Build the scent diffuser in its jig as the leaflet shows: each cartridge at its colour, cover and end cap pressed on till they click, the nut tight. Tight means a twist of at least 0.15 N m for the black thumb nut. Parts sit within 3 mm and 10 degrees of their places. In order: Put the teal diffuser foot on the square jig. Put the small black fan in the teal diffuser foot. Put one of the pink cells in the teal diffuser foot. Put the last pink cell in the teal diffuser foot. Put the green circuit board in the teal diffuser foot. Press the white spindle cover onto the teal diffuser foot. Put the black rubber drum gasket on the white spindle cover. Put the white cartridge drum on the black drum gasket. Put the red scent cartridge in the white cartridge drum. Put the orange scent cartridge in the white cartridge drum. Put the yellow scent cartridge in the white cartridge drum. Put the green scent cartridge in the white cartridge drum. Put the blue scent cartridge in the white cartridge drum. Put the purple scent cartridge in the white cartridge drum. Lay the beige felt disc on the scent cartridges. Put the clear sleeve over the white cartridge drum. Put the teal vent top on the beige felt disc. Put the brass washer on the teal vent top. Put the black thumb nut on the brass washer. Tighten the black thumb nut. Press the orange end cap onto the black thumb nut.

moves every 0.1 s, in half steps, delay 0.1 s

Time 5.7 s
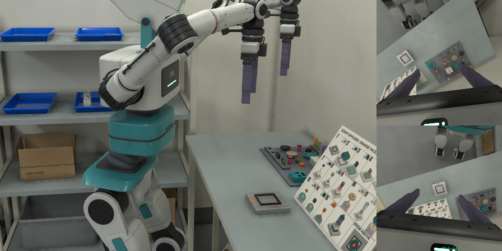C519 R545593586500600500531500595128e487539540 L592588658500600500531500595128e538537708

B500500421
B500500422
B500500424
B500500427
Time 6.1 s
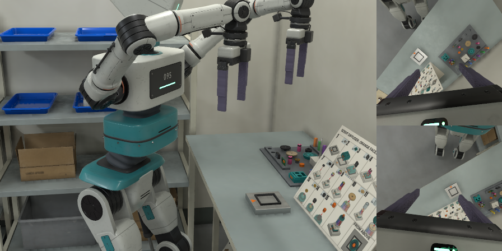C519 R529593565500600500553500585128e462539534 L591588624500600500553500585128e551537685

B500500431
B500500436
B500500442
L501500502 B500500449
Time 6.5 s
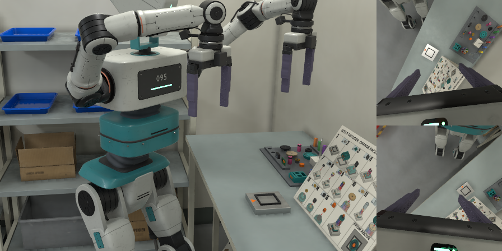C519 R512593551500600500569500572128e440539534 L585588596500600500569500573128e558537664

B500500457
B500500466
R501500501 L501500501 B500500474
B500500483
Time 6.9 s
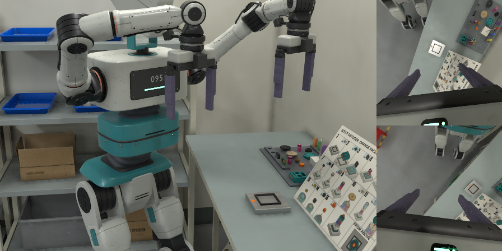C519 R501593544500600500577500564128e428539536 L579588581500600500577500564128e559537652

R503500500 L502500504 B500500492
hold
R501500501
hold
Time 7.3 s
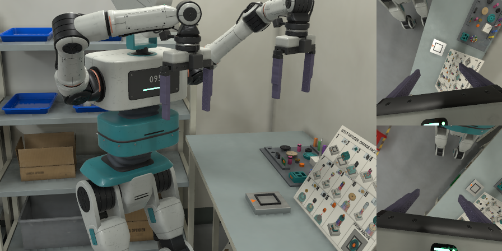C519 R500593544500600500577500563128e427539536 L579588580500600500577500563128e560537651

hold
hold
E513504
E539513
E572525
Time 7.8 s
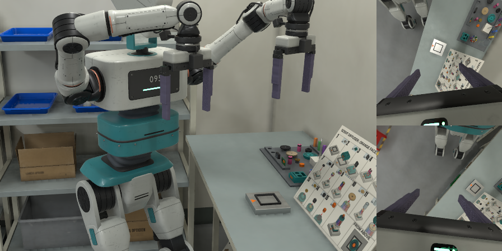C519 R500593544500600500577500563128e427539536 L578588580500600500577500563128e560537651

E603536
E625544
E634547
E628545
